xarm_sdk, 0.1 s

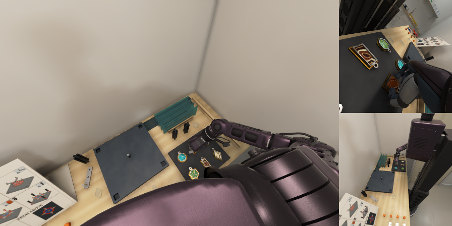R 273 -213 874, 17 5 -98, -27 96 0, 14, tips 14 20 91, 14 57 92, 5 37 56, -9 35 50, -18 34 45. Base. Camera 115 -26 1555, 50 -17 -85, -33 -95 0
arm.set_servo_cartesian([273.0, -212.5, 874.5, -180.0, 10.0, -164.3])
arm.set_gripper_position(148)
arm.move_thumb(13.9, 20.3, 91.0)
arm.move_index(14.4, 57.2, 91.8)
arm.move_middle(5.2, 36.7, 55.7)
arm.move_ring(-8.7, 34.6, 49.8)
arm.move_little(-18.0, 34.0, 45.0)
base.move(0.0, 0.0, 0.0)

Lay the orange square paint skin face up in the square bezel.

arm.set_servo_cartesian([273.3, -212.7, 873.9, -179.9, 10.0, -164.3])
arm.set_gripper_position(115)
arm.move_thumb(13.9, 21.3, 91.0)
arm.move_index(14.3, 56.2, 91.8)
arm.move_middle(5.2, 36.8, 56.0)
arm.move_ring(-9.0, 34.7, 49.6)
arm.move_little(-18.2, 33.9, 45.0)
base.move(-0.2, 0.0, 0.0)
